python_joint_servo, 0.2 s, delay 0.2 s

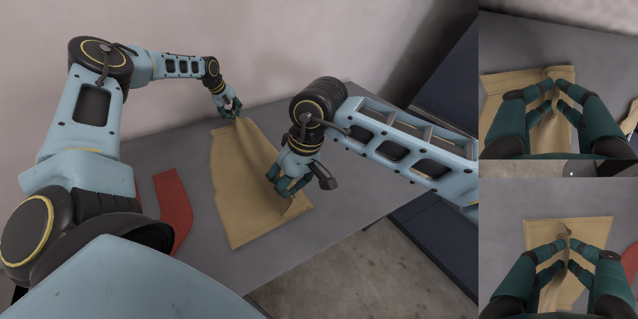R joints 95 -2 -86 85 -85 94 115, 387 105 357, 0 0 -100, -88 47 0, 1, tips 18 4 129, 19 21 129, -19 19 129, -19 3 128. L joints -63 125 36 66 132 -44 142, 618 456 292, 43 -15 -89, 78 -43 45, 0, tips 19 3 132, 19 -14 130, -19 -16 129, -19 2 131. Torso joints 659. Base. Head 37 49. Camera 116 50 737, 52 40 -75, 60 -80 0
right.servo_j([1.661, -0.034, -1.504, 1.484, -1.489, 1.640, 2.012])
right.gripper.move(0.001)
right.move_thumb(0.018, 0.004, 0.129)
right.move_index(0.019, 0.021, 0.129)
right.move_middle(-0.019, 0.019, 0.129)
right.move_ring(-0.019, 0.003, 0.128)
left.servo_j([-1.101, 2.178, 0.625, 1.145, 2.307, -0.775, 2.483])
left.gripper.move(0.000)
left.move_thumb(0.019, 0.003, 0.132)
left.move_index(0.019, -0.014, 0.130)
left.move_middle(-0.019, -0.016, 0.129)
left.move_ring(-0.019, 0.002, 0.131)
torso.move(0.659)
base.move(0.000, 0.000, 0.000)
head.move(0.649, 0.851)

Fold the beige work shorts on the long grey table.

right.servo_j([1.668, -0.067, -1.566, 1.581, -1.580, 1.596, 2.136])
right.gripper.move(0.000)
right.move_thumb(0.019, 0.026, 0.112)
right.move_index(0.019, -0.017, 0.108)
right.move_middle(-0.019, -0.017, 0.109)
right.move_ring(-0.019, 0.033, 0.101)
left.servo_j([-1.092, 2.094, 0.619, 1.215, 2.322, -0.685, 2.429])
left.gripper.move(0.001)
left.move_thumb(0.019, -0.026, 0.111)
left.move_index(0.019, 0.026, 0.103)
left.move_middle(-0.019, 0.021, 0.105)
left.move_ring(-0.019, -0.035, 0.099)
